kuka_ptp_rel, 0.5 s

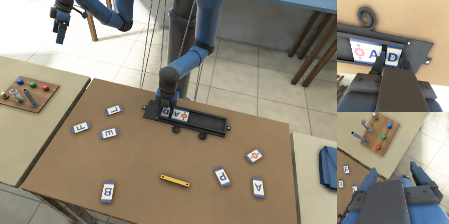R joints 15 0 142 0 -113 10, 436 -311 215, 46 -13 -88, -41 -91 -8, 94. L joints 7 -19 125 0 -106 19, 310 245 20, 0 0 -100, 43 -90 0, 44. Torso joints 733. Base. Camera 814 622 843, -49 -35 -80, -64 76 6

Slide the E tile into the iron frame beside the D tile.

R: PTP_REL {A1 -0.01, A2 0.06, A3 -0.10, A4 -0.01, A5 0.01, A6 0.01}
L: PTP_REL {A1 -4.53, A2 6.80, A3 -2.13, A4 -0.10, A5 -4.76, A6 23.53}
L: GRIP(49.7)
